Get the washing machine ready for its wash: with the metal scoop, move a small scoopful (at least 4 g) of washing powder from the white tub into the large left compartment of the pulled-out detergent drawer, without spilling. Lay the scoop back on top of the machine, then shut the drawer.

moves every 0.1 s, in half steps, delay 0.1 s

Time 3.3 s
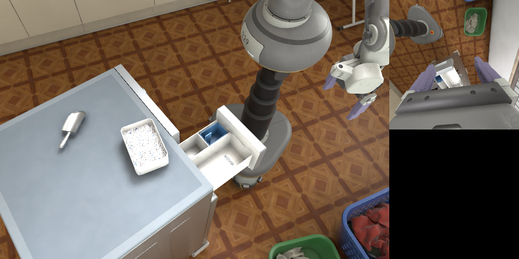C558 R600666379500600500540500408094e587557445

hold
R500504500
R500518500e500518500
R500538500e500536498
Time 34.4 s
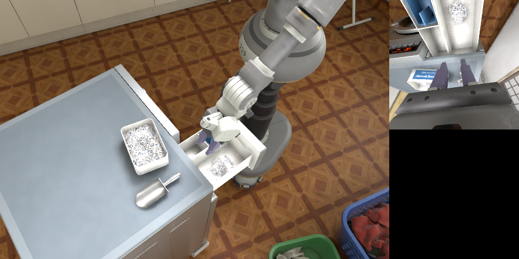C558 R516709368468593483562507422032e583599416

R619514611503502477500
R620514608502502481500
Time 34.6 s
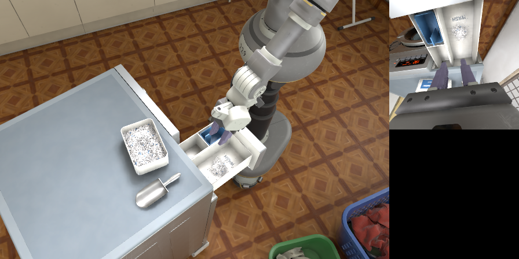C558 R526711377474595484562504422032e584592421

R622512604
R621518600503500493500
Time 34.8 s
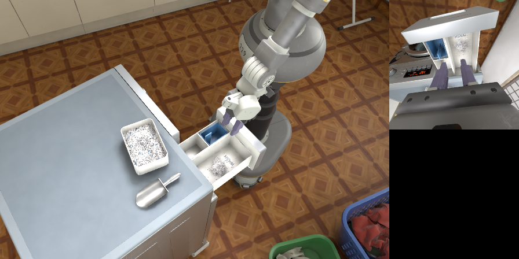C558 R536712386479596484562501421032e583587426

R617528595
R595554575
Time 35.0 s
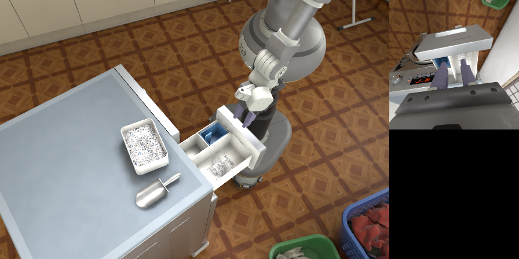C558 R546713394480597484562500421032e585582431

R558584547
R518598516502500498500
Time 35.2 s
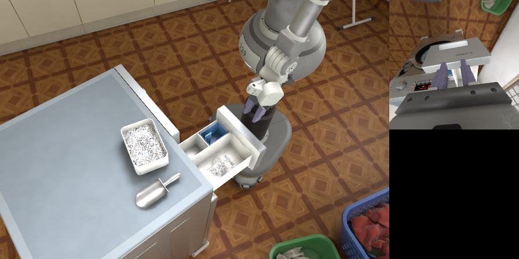C558 R554718400480597484562500422032e585581432

R488590490
R468562474
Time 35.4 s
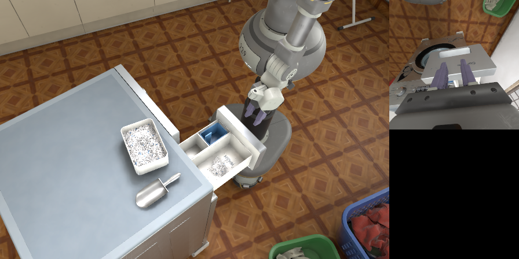C558 R555726401480597485562501421032e579586428

R455534463
R441512454
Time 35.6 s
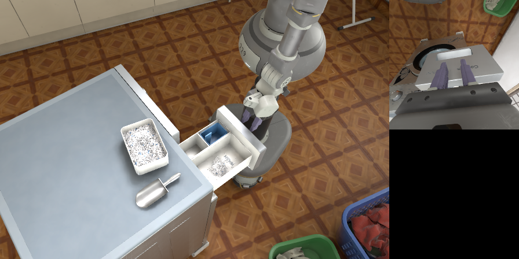C558 R552732399480597485562501422032e573591423

R429502446
R419500438
